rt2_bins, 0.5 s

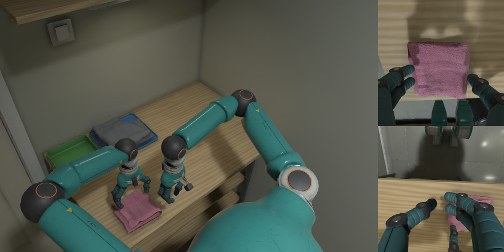R 369 -16 925, 1 -1 -100, -15 99 -1, 12, tips 0 -15 146, 12 14 146, -12 14 147. L 476 81 874, -3 0 -100, -5 -100 0, 87, tips 0 53 146, 12 -51 147, -12 -51 147. Base. Camera -142 356 1820, 57 -47 -67, -61 -79 4

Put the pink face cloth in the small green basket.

0 119 81 141 128 129 144 231 128 128 128 128 128 128 128 128 128 117 126 119 128 126 133 77 128 128 128 128 128 128 128 128 128 128 128 128
